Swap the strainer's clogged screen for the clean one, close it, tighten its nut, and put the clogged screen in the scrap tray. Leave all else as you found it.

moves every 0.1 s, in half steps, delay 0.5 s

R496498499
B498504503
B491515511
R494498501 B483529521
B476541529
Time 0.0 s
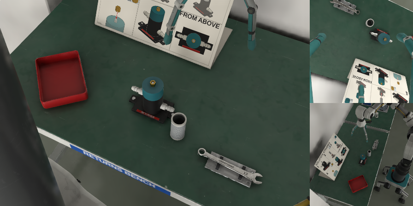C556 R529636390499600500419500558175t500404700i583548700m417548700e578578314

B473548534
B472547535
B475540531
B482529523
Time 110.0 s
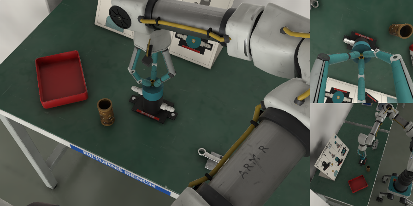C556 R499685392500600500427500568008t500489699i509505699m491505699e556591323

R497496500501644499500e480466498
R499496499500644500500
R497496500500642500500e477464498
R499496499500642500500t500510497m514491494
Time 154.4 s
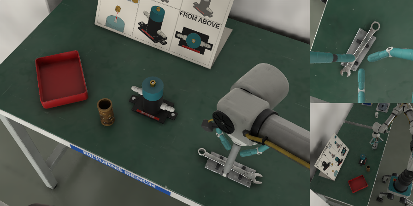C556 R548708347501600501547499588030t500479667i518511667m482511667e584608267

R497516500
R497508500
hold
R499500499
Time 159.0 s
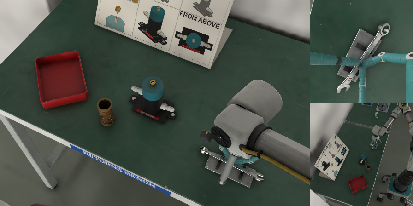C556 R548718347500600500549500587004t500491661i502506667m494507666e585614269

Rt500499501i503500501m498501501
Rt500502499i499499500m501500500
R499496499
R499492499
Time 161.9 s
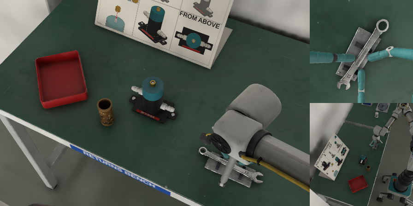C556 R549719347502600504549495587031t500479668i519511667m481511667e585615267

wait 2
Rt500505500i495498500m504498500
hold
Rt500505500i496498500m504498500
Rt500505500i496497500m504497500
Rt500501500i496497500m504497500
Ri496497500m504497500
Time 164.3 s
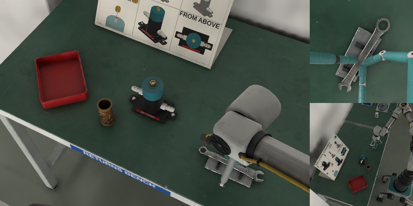C556 R549719347502600504549495587006t500485666i505505664m496505665e585615267

hold
R496484499e500490494
R496468499e500482489
R493448502t500520487i484486489m515484487
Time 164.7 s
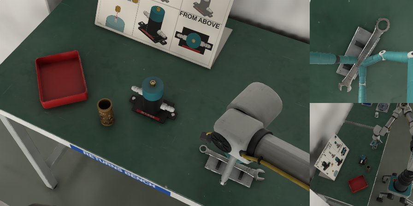C556 R549717347502600504549495587006t500485666i505505664m496505665e585614267

R487432505500496500500
R472418512500488500500
R454408519499480501500
R427408530496468504500i486487490e487448548
R406414540493456504500
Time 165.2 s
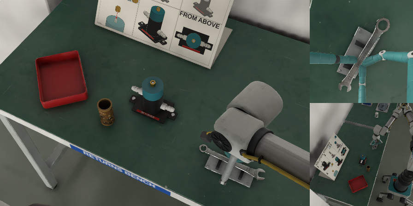C556 R549715347502600504549495587006t500485666i505505664m496505665e585612266

R391428547492446506500
R381440552492438506500
R377452553490432507500m515483488
R374462556489430506500e452462623
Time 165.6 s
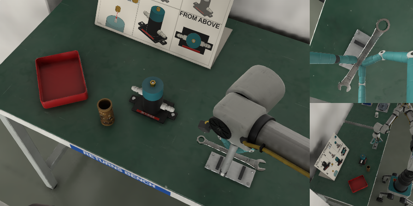C556 R544702349502600505542495590006t500484666i505504665m496504665e584606269

R371470556490430504500
R371478556489434503500
R374484553490440502500
R382492550492448503500e429498612
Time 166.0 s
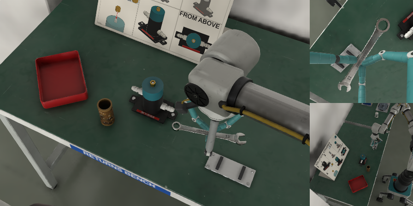C556 R529692356498600501518499598006t500485666i505504665m496504665e581599281

R392496546493456502500t500521486i487486490m514483487e428498598
R400500540496466502500
R412506534497476500500
R424510530500484500500
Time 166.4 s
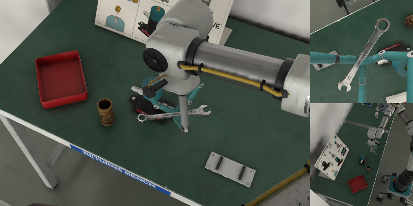C556 R509686364497600494479505598006t500484666i505504665m496504665e571593303

R441516524500490500500
R456522516
R475526509i488486491m513482488
R487524505501498501500
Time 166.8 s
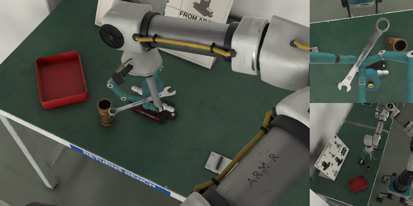C556 R491686372499599488453510588006t500484666i505504665m496504665e558592321

hold
hold
hold
hold
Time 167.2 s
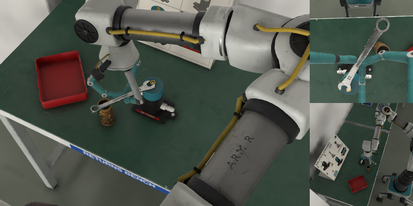C556 R480688376500599487447511584006t500484666i505504665m496504665e550595330

R500502503499500501500
R503504506497500503500
R503504508494500506500i489486492m512482488
R503504508494500506500
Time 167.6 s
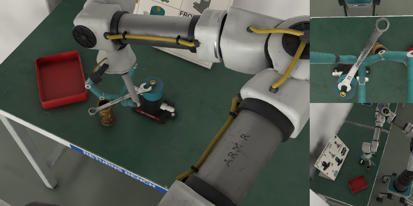C556 R479692377499599488446510584006t500484666i505504665m496504665e550597331

hold
R500500503
hold
hold
Rt500522485i490487492m511481488
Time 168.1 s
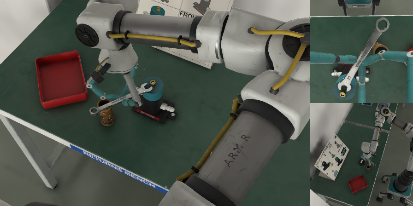C556 R480692378498599487446510584005t500484666i505504665m496504665e550598331

R500498500501500501500
R500498503
R502498504
R503498506i491486493
R503496506e497496500
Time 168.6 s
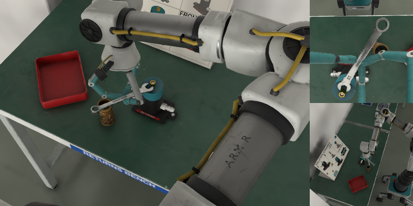C556 R480693379496599485446510583005t500484666i505503665m496503665e550599331

R504496507
R503496506
R503500506
R504498507
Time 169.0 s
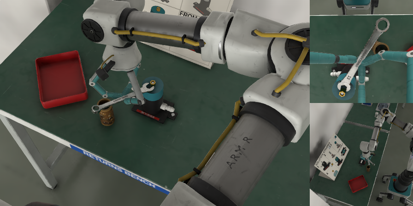C556 R480693379495599485446510583005t500484666i505503665m496503665e551599331

R504498507
R503498506
R502502504506500494500
R499508501512500487500i492486493m511482488
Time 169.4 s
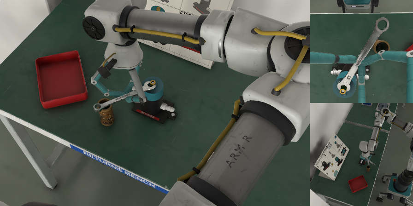C556 R481693380495599485446510583005t500483666i505503665m496503665e551599331

R496510499518500484500
R496512499519500483500
R497508497515500487500
hold
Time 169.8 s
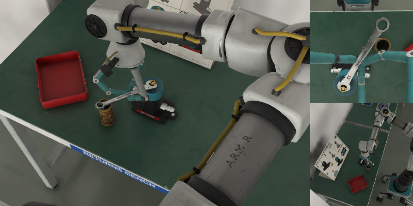C556 R482693381495599485446510583005t500483666i505503665m496503665e551599331

hold
Ri493485494m511483489
R497498500
hold
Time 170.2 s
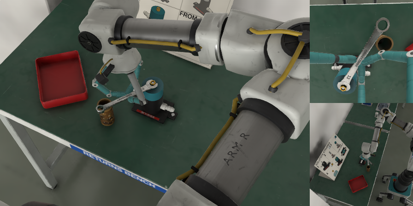C556 R483695382504600495446506584005t500483666i505503665m496503665e549597331

R496498502500502500500
R496498504500506500500
R494498506500508500500
R493500507500510500500
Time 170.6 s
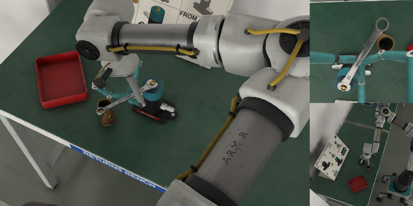C556 R483695382506600497446505584005t500483666i505503665m496503665e549597331

R492500511499516499500
R490500516499524499500
R489498523499530499500
R491498524497534500500t500524484
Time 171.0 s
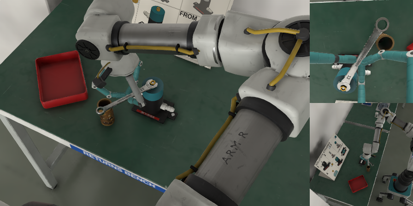C556 R483696383505600497449505586005t500483666i506502665m496503665e549597332

R492498526497536500500
R493498524497536500500t500522487i481490486m518489485
R495498526499536499500
R496496527499536499500e482500513
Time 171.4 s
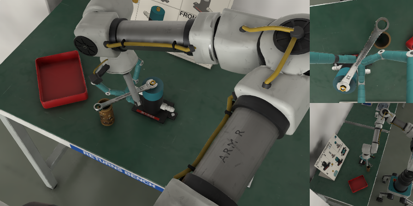C556 R482696384505600496457506590005t500483666i506502665m496502665e548597333

R498496526499538499500e485498510
R499498527497538500500e483500512
R502498527497538500500
R502498527497536500500
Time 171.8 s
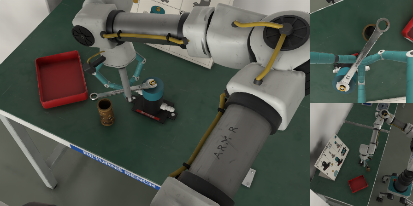C556 R481696389504600494478507597005t500483666i505503665m496503665e544598336

R505498527497536500500
R506498528497536500500
R508496527497536500500
R510496527497538500500
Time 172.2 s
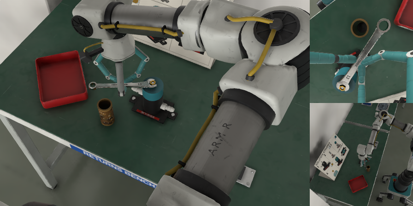C556 R480696392503600492497508600005t500483666i505503665m496503665e542597337

R510496527497538500500
R513496527499538501500
R516498527499536501500e499502501
R517496525499536501500e500500500
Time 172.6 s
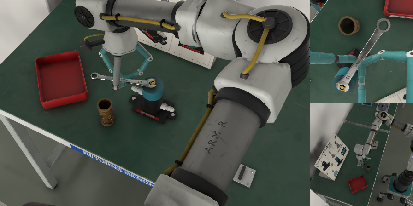C556 R481696396501599490520510598005t500483666i505503664m496503665e540598339

R517496522499530499500m518489487e499502501
R513496515499520499500e499502501
Re499502501
R507496507t500523486m518489486
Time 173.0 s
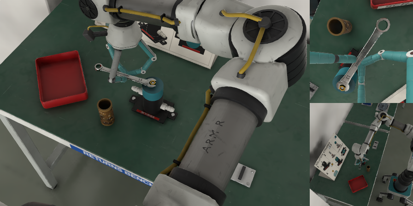C556 R482696400498599489540511591005t500483666i505503664m496502665e540599339

hold
R506498506
R506498506499502501500e507510498
R510496510499510501500e508516500
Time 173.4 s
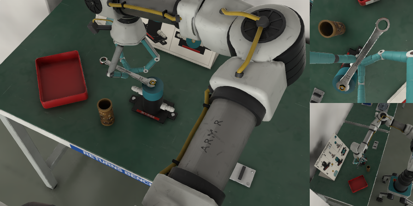C556 R483696402497599489551511585005t500482666i505502664m496502665e539599339

R516498515499522501500e507510498
R522496521499530501500e507510498
R524494521499534501500e503504500
R526498519499534501500
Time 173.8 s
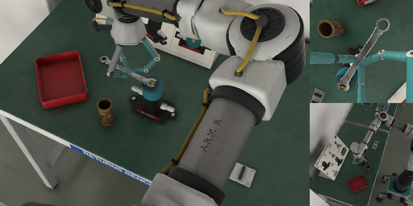C556 R484696402497599489552511585005t500482666i505502664m496502665e539598339

R529498519499534501500
R530498518499534501500t500523486
R530496515499536501500
R531498516497536503500
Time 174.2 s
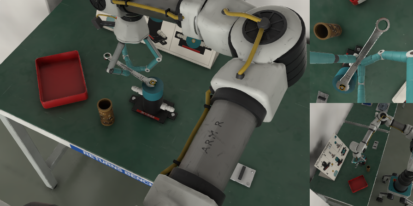C556 R485696404495599489563512577005t500482667i505502664m496502665e540600339

R533498515497536503500
R536498512497536503500
R537498511500536503500i482491487e515500490
R538498509500536503500e514494488
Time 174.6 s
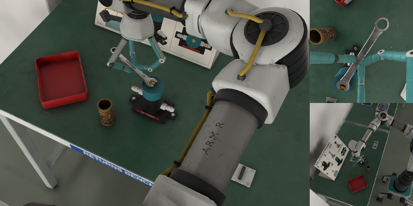C556 R487696406493599490575512565005t500482667i505502664m496502665e541600339

R540496508500536503500e514494488
R541496506499536501500e517502488
R541498503499536501500e520500485
R542500502500536503500m518491487
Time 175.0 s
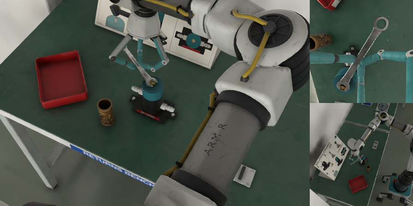C556 R490696408489599491587514547006t500481667i505501664m496501664e543600337

R544498501500534503500
R538496498500524503500
hold
R527498498
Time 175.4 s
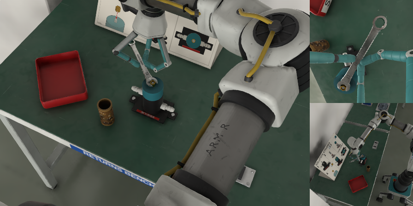C556 R493696409487599493595514529006t500481668i505501664m497501664e544598336

hold
hold
hold
R520498497500500500500
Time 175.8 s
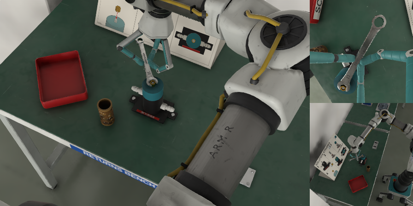C556 R496696410486599495598515515006t500480668i505500664m497500664e546597334

R517500497500498500500
R511500497500494500500
R508500497500492500500
R506500497501492499500
R501500496501492496500
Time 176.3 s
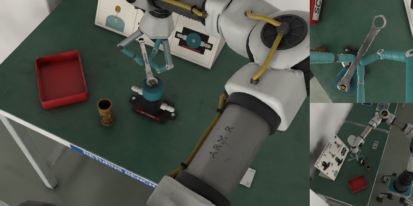C556 R496696410486599495598515515006t500480668i505500664m497500664e547597334

R498500496503492494500
R496498496501490493500
R491498495503490491500t500523486
R490498493501490490500
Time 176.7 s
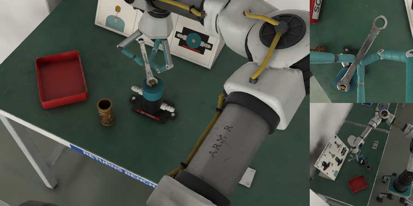C556 R496696410487599495598514517006t500481668i505501664m497501664e546597334

R491498495
R494496494501496496500m518488486
hold
hold
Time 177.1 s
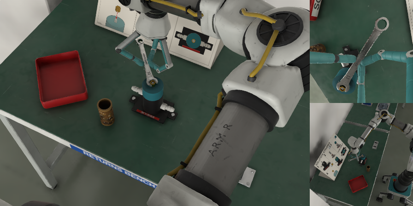C556 R495696410490599495597510522005t500482667i505502664m496502665e544597335

hold
R496498502
R493498504
R492498509
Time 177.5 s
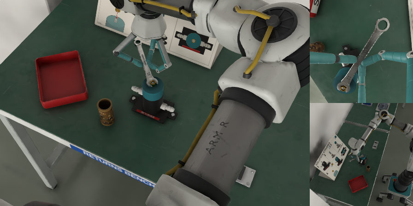C556 R495696409495600496596506526005t500484666i505504664m496504665e542595336

R489498512
R488498516
R486498517
R486498517
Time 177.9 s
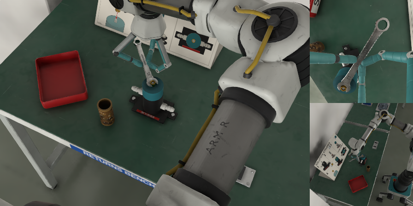C556 R494696410495600496596506526005t500484666i505504664m496504665e542595336

R488494516
R492482509
R497468500
R511454483501498499500e514474483
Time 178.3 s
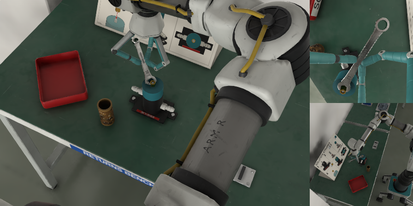C556 R493696412495600496596506526005t500484666i505504664m496504665e541596338

R526448464501496499500e529462467
R547450440501490499500
R563456419500486500500
R576468404499478499500
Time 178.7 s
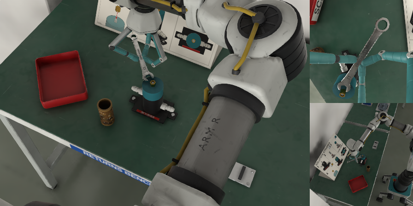C556 R492695414495600495596506526005t500484666i505504664m496504665e538597339

R584476395500472497500e589482405
R585486391500466497500e587488398
R587494389501462499500e581492395
R585504388501460499500
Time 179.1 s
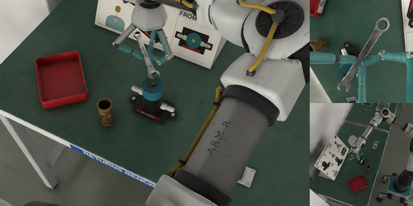C556 R497687408496600496596505529005t500484666i505504664m496504665e542591334

R585510388501456499500
R584518389500456497500
R583524391501456496500
R583534394503458497500e558538381
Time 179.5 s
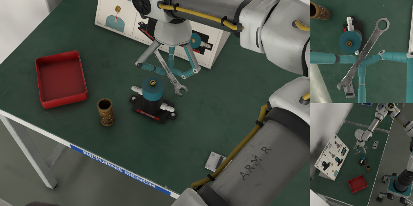C556 R513684389497600497589504546005t500484666i505504664m496504665e560587315

R580544397501460499500e554544377
R573552404501464499500e544550387
R563562414501468499500e536556399
R552568428501474499500e527554417
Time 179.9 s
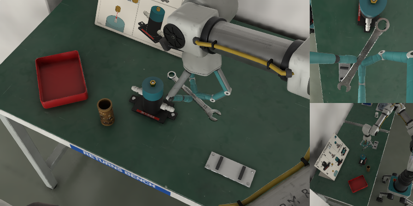C556 R526686373499600498577502564005t500484666i505504664m496504665e570589301

R541572443500480500500e521558435
R532570458499486499500
R522568471499492499500
R511560483
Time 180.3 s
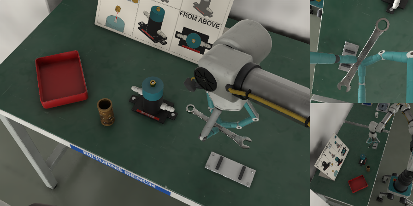C556 R540694357500600499560501580005t500484666i505504664m496504665e580595281

R504552490501498499500e507540487
R501540496
R499530499
R499518499
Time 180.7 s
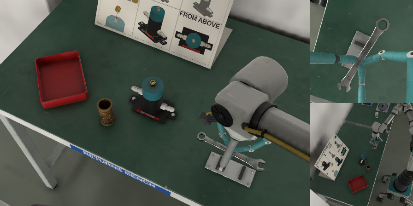C556 R547706348500600500551501586005t500484666i505504664m496504665e584604269

hold
hold
hold
R494500500
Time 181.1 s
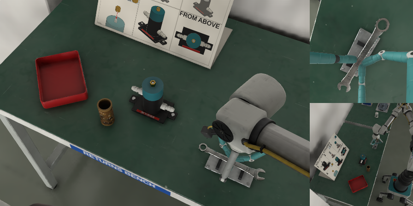C556 R548714346500600500550500587005t500484666i505504664m496504665e585610268

R494506500
R494510500
R496512499500502500500e501518499
R497510500e503522494
R499508499e503524491
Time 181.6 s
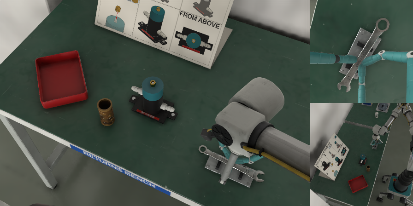C556 R548716346500600500550500587005t500484666i505504664m496504665e585612268

R497504500
hold
hold
hold
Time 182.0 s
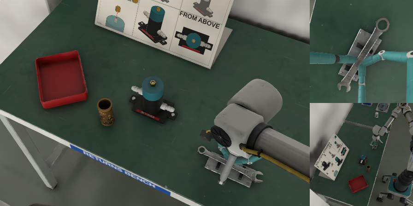C556 R548718346500600500550500587005t500484666i505504664m496504665e585613269

Rt500516490i486491490m514491490
Rt500506497i495497497m505496497
Rt500499500i500500501m500500501
Rt500499500i501500500m499500500
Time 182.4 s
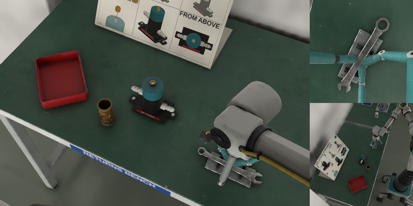C556 R548720346500600500551500586005t500484666i505504664m496504665e585615269

Rt500499500i502500500m499500500
Rt500499499i502501499m498500499
Rt500495499i507503500m494503500
Rt500493499i512506501m486506500
Rt500494501i510505502m487506501
